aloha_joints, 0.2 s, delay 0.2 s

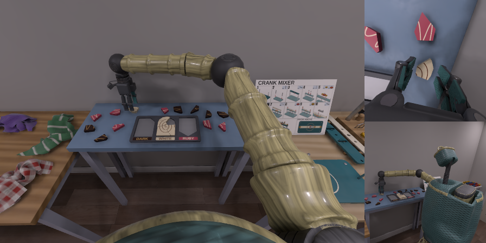R joints 98 15 80 74 -80 -84 -13, 864 67 49, 0 0 -100, 94 -34 0, 56. Torso joints 573. Head -16 44. Camera 130 -23 566, 69 -20 -69, -28 -96 0
[1.707, 0.257, 1.389, 1.285, -1.399, -1.466, -0.221, 0.50, 0.573, -0.281, 0.763]

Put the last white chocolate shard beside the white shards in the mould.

[1.697, 0.257, 1.375, 1.289, -1.404, -1.446, -0.219, 0.50, 0.573, -0.280, 0.763]
